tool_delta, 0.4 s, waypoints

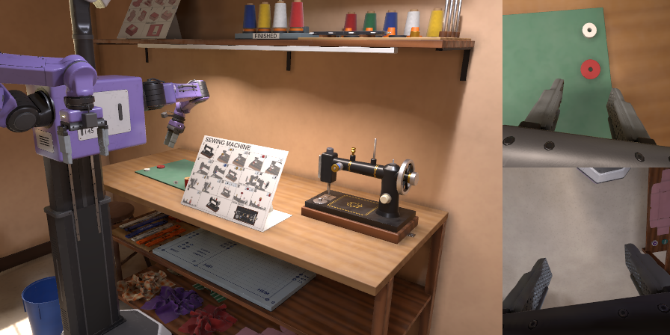R -434 290 1071, 0 100 0, 63 0 78, 94. L -423 513 2118, -36 91 -22, -52 1 86, 57. Base. Camera 1445, 0 29 96, 100 -1 0

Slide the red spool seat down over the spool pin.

R497500501500500500500 L500498499500500500500 B480500500
